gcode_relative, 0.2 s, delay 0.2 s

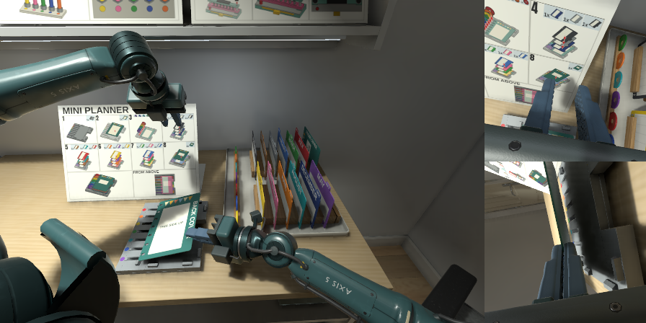R 319 286 69, -14 96 -24, 13 -22 -97, 1. L 466 442 265, 51 30 -81, 51 -86 0, 24. Base. Head 28 35. Camera 107 41 490, 72 38 -57, 47 -88 0

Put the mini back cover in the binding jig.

T1 G91 G1 X0.1 Y0.2 Z-3.6 A0.0 B0.0 C0.0 S0.0
